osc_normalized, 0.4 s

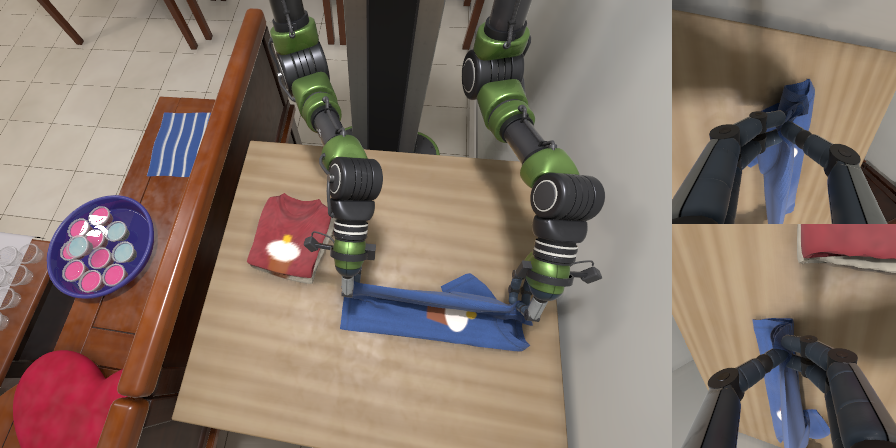R 604 16 846, 30 2 -95, -95 -6 -30, 0, tips 0 -5 141, 12 6 144, -12 6 144. L 585 347 846, 30 2 -95, 95 4 30, 0, tips 0 5 141, 12 -7 144, -12 -7 144. Camera 754 80 1559, -35 -15 -92, -20 98 -9

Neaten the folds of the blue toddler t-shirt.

[-0.009, -0.004, -0.015, -0.001, -0.018, 0.000, 1.00, 0.000, 0.000, 0.000, 0.000, 0.000, 0.000, 0.000, 0.000, 0.000, -0.007, 0.000, -0.014, 0.007, -0.014, 0.001, 1.00, 0.000, 0.000, 0.000, 0.000, 0.000, 0.000, 0.000, 0.000, 0.000]
